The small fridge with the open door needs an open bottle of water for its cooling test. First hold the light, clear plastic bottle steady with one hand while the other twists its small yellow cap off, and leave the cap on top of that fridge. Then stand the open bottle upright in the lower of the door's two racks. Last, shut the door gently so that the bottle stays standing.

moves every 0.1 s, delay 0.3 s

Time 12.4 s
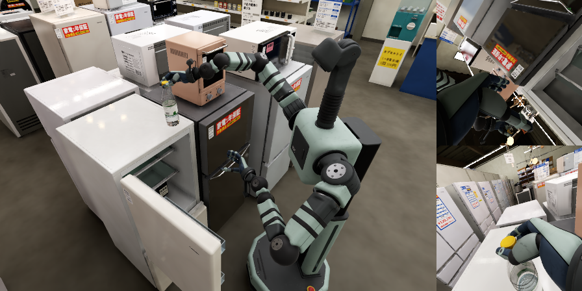C539 R446622503429537440435499576008t515523604i514548603m505540553r491535547e554611545 L513695462406500533467500406081t513510603i518411604m503411605r489410602e557689352

R534518473500477500500
R533526474501478500500
R532532475501478500500
R530538477500479499500
R529542478500481499500
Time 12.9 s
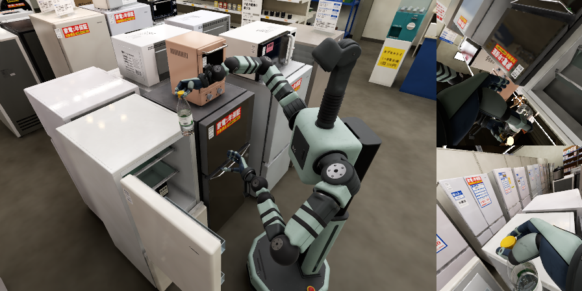C539 R465628488461537416409499541008t515523604i514548603m505540553r491535547e563620557 L513695462406500533467500406081t513510603i518411604m503411605r489410602e557689352

R528545478500481500500
R527545478500482500500
R526543480500483500500
R523538482500485500500
R519531485501488500500
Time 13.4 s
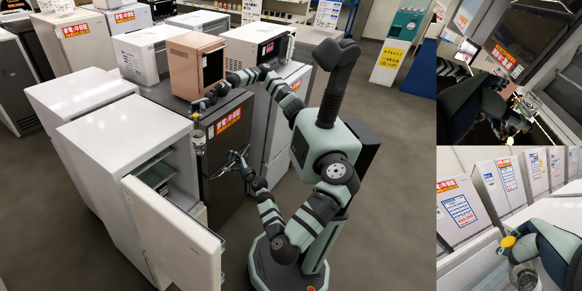C539 R481650476494538408400500507008t515523604i514548603m505540553r491535547e565632564 L513695462406500533467500406081t513510603i518411604m503411605r489410602e557689352

R515524488501491500500t503539478i507469479r500501499
R511517491500493500500
R508511494500495500500
R505505497
hold
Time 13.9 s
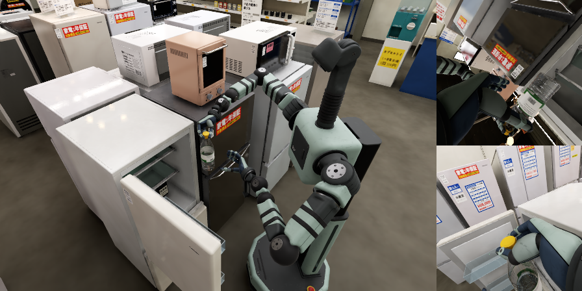C539 R492667468514538409401500485008t515523604i514548603m505540553r491536547e562638564 L513695462406500533467500406081t513510603i518411604m503411605r489410602e557689352

R502499499
hold
hold
hold
R501499499
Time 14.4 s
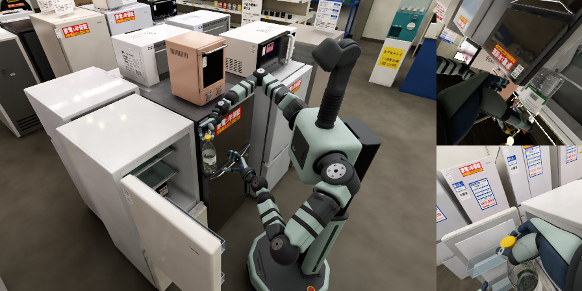C539 R493669467517538409402500481008t515523603i514548603m505540553r491536547e561639564 L513695462406500533467500406081t513510603i518411604m503411605r489410602e557689352

hold
R501499498
hold
hold
hold
